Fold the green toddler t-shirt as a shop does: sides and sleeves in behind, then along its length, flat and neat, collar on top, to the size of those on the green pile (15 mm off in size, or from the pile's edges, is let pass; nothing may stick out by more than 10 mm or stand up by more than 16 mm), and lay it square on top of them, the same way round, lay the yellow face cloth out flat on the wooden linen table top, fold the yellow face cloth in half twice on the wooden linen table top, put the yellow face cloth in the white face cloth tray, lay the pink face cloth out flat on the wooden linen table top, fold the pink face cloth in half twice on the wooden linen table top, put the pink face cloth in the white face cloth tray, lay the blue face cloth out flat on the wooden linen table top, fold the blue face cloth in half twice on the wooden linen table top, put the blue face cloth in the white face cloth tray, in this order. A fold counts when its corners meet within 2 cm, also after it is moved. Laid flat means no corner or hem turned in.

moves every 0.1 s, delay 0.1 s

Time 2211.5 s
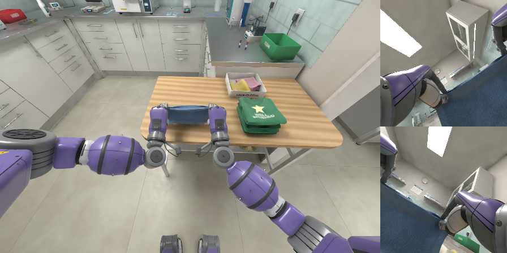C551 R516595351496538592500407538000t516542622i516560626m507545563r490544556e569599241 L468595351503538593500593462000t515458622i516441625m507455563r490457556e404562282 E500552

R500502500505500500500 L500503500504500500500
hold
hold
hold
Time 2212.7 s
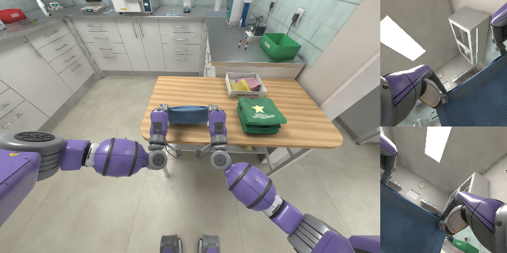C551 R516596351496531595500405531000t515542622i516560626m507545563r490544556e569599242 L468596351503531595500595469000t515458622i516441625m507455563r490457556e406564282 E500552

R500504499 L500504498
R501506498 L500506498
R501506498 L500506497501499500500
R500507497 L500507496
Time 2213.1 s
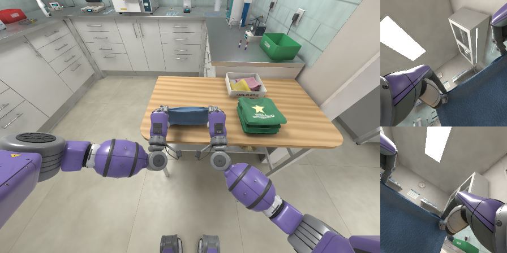C551 R516598350496531595500405531000t515542622i516560626m507545563r490544556e569599241 L468598351503531595500595469000t515458622i516441625m507455563r490457556e407566282 E500552

R500508496 L500508496
R500509495 L499509496
R500509494 L500509494
R500509492 L500509492
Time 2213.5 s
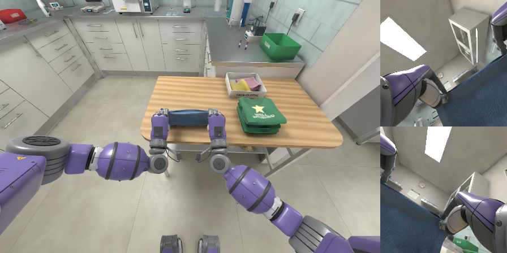C551 R516600349496531595500405531000t515542622i516560626m507545563r490544556e569599241 L468600349502531595500595469000t515458622i516441625m507455563r490457556e407567281 E500552

R500510491 L500509491
R500510490 L500510491
R500510490 L501511490
R500510490 L500510490e503504498
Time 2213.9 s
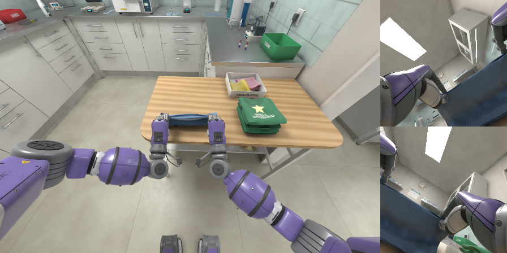C551 R516604345496531595500405531000t515542622i516560626m507545563r490544556e570599239 L468604346502531595500595469000t515458622i516441625m507455563r490457556e408570279 E500552

R501510490 L500510490
R501510490 L500510490
R500510490 L500510489
R500509489 L500509489
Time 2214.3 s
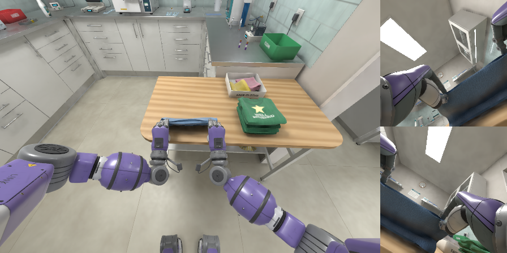C551 R516609341496531595500405531000t515542622i516560626m507545563r490544556e570599236 L468609342502531595500595469000t515458622i516441625m507455563r490457556e409572278 E500552

R500510489 L500510489
R500509490 L500509490
R500509490 L500509490
R500508491 L501508491e500508491
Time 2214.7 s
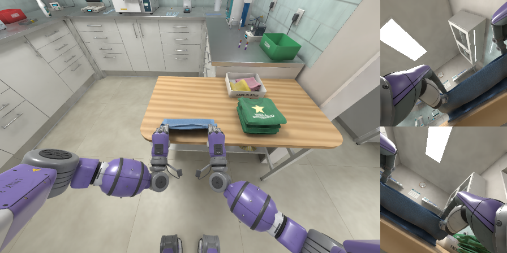C551 R516612337496531595500405531000t515542622i516560626m507545563r490544556e570599234 L468613337502531595500595469000t515458622i516441625m507455563r490457556e410575276 E500552

R500508491 L501508491e499509490
R500507491 L500507491
R500507492 L500507492
R500505493 L500506493
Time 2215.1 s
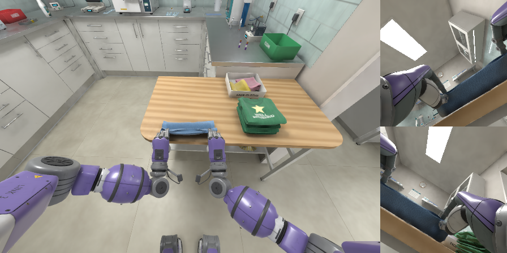C551 R516616332496531595500405531000t515542622i516560626m507545563r490544556e571599231 L469616333502531595500595469000t515458622i516441625m507455563r490457556e410579272 E500552

R500505494 L500506494
R500505494 L500505494
R500505495 L500504495e499505494
Le498504494
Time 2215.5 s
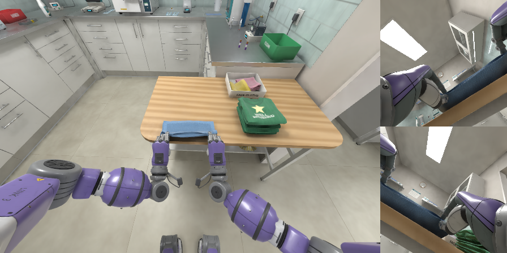C551 R516618330496531595500405531000t515542622i516560626m507545563r490544556e571599230 L469618331502531595500595469000t515458622i516441625m507455563r490457556e410580271 E500552

hold
hold
hold
R500501501 L500501501
R500502502 L500502502
